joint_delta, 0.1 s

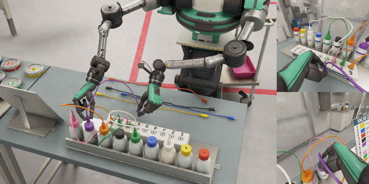R joints 81 49 -88 68 48 -38 104, 723 -339 176, 51 41 -76, 64 -77 1, 2, tips 15 35 124, 16 61 125, 7 44 64, -10 43 57, -22 41 52. L joints 70 -5 -95 70 15 -74 144, 548 -181 86, 41 -49 -77, -77 -63 -1, 3, tips 15 -34 124, 16 -58 126, 6 -44 64, -10 -43 57, -22 -42 52. Torso joints 334. Base. Camera 1526 182 1072, -72 -27 -64, -33 94 -3

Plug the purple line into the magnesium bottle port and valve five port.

R495497500496495504504498t501506499i501494498m500500500r500500500l500500500 L500500500500500500500497t501492498i501507498m500500500r499500500l500500500 B500500500
